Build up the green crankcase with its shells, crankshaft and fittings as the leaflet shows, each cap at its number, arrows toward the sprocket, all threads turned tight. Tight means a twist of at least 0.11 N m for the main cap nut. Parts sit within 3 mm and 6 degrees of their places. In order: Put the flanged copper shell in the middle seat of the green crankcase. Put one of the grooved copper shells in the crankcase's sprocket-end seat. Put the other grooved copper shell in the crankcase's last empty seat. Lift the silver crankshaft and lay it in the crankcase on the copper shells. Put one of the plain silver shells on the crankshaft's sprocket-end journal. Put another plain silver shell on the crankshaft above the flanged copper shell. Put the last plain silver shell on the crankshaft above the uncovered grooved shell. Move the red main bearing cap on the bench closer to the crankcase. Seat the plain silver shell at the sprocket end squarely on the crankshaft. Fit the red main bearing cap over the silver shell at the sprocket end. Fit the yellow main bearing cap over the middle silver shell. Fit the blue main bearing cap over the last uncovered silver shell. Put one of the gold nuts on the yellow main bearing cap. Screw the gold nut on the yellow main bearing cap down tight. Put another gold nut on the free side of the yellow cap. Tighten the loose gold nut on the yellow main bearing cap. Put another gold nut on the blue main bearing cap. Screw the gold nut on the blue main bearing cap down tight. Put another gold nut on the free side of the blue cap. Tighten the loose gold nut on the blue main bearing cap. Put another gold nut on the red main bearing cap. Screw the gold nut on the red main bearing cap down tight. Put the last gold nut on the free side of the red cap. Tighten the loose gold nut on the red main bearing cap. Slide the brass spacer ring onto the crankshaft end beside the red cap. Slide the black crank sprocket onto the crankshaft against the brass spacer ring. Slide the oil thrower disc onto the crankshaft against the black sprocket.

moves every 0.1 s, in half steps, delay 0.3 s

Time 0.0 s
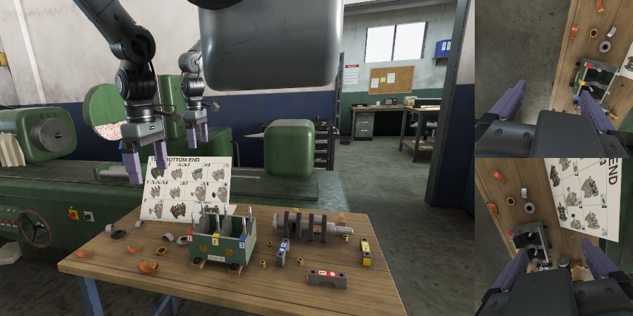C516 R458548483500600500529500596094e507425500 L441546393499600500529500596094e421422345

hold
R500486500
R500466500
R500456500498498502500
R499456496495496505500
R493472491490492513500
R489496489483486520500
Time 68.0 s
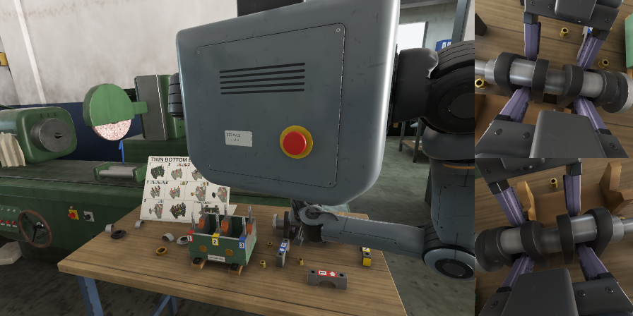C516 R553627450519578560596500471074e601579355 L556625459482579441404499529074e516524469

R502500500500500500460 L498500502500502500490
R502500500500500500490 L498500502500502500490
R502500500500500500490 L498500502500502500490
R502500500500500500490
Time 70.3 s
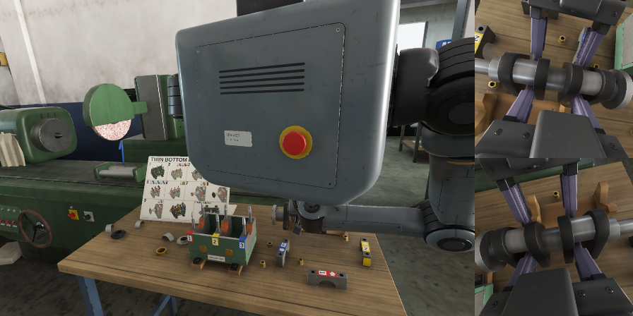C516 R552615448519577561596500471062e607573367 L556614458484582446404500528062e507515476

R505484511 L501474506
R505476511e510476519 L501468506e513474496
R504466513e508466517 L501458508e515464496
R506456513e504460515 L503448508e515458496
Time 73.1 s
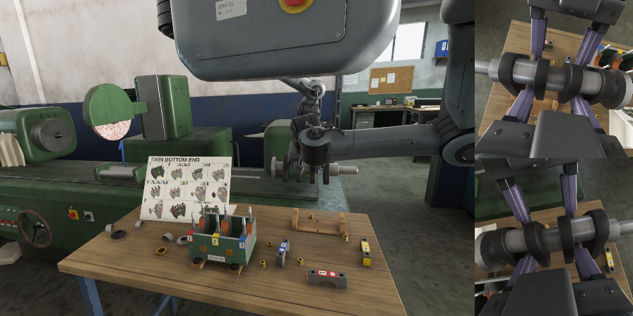C516 R552565449519576562596500471062e608523369 L556564459484582446404500528062e507465477

R505450509e503456510 L501440506e511452495
R505450511e503456510 L501438506e511454495
R505450511e505454511 L501438506e511452495
R505456511e501458504 L501444506e513454496
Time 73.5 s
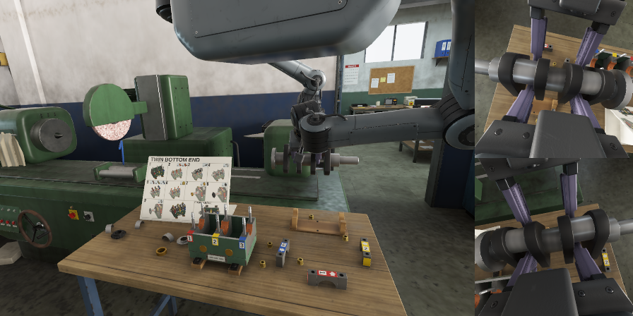C516 R552558448519576562596500471062e608517369 L556556458484582446404500528062e507459477

R505464509e497468494 L501452504e515462492
R505474507e494486487 L502462502e515482494
Re498494498 Le513492494
Re505496509 Le513492496
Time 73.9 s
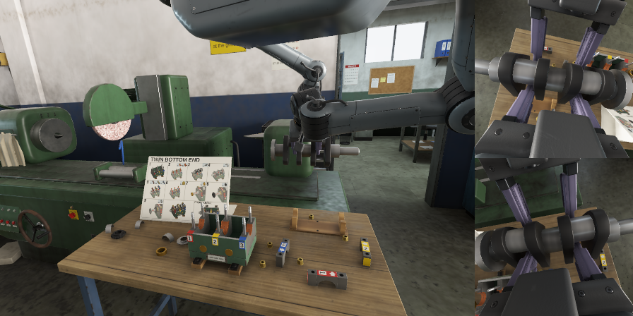C516 R552550449519576562596500471062e608509368 L556549459484582446404500528062e507451476

Re507494511 Le513490496
R505484511e507494511 Le513488496
Re505494509 Le513488496
Re505494509 Le515490496
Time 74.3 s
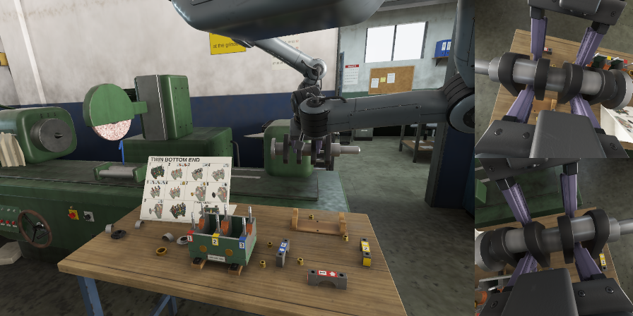C516 R552550448519576562596500471062e606508365 L556548458484582446404499528062e507450476

Re507494511 Le515490496
Re507494511 Le515490494 B500500501
Re507494511 Le515490494 B500500505
Re507494511 Le515490494 B500500511
Re507494511 L501474506e515490496 B500500518
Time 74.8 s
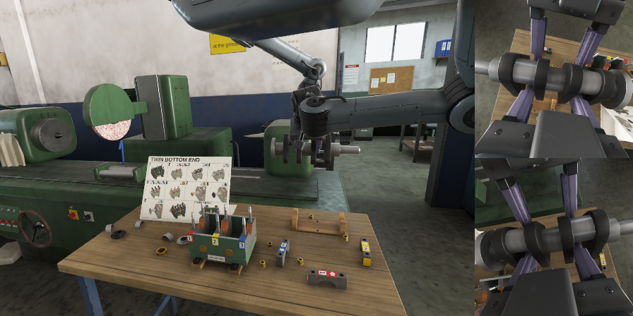C516 R552550448518576562596500471062e606508365 L556548458484583446404500528062e507450476

Re507494511 Le515490496 B500500525
Re506494513 Le515488496 B500500532
Re506494513 Le513488496 B500500538
Re506494513 Le514488498 B500500545
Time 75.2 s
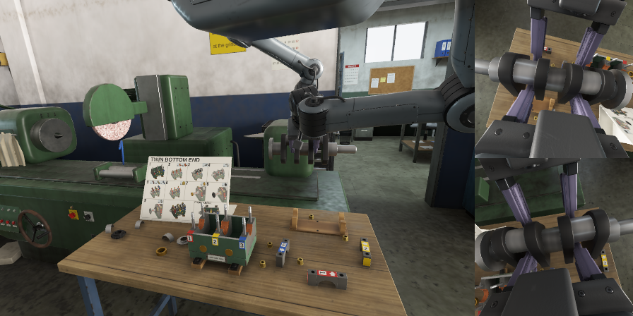C516 R549550450516577562597500475062e606508369 L552548460486582445403500524062e501450475

Re506492513 Le514488498 B500500550
Re504492515 Le514488498 B500500555
Re504494515 Le514488498 B500500560
Re504492515 Le514488498 B500500565
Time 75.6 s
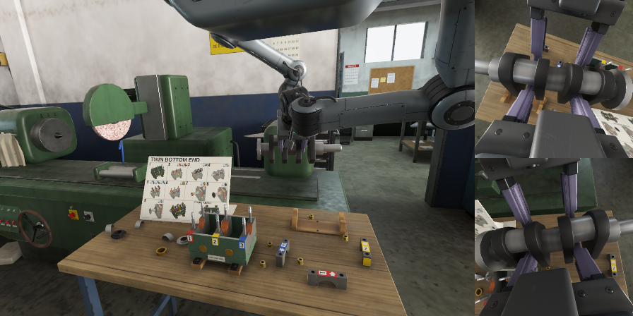C516 R539550453509576564599500486062e605508378 L541548463492583444401500514062e490450473

R501484510502502500500e502494516 Le514488502 B500500570
Re502492514 Le514488500 B500500573
Re502492514 Le514488500 B500500576
Re502492514 Le514490502 B500500578
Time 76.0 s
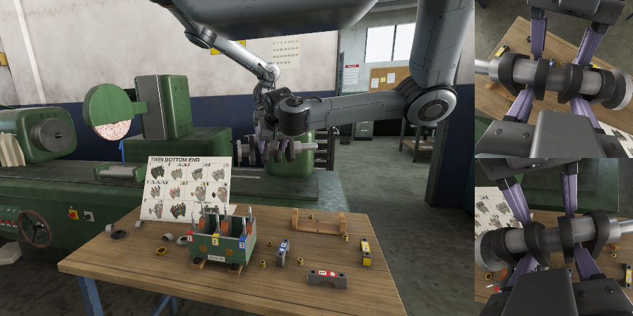C516 R519550456495577564600500507062e598508398 L519548466504583444400500493062e464450464

Re502490516 L499474504e514490502 B500500580
Re498492516 Le514490504 B500500581
Re500490516 Le514488504 B500499582
Re498490518 Le515488506 B500499583
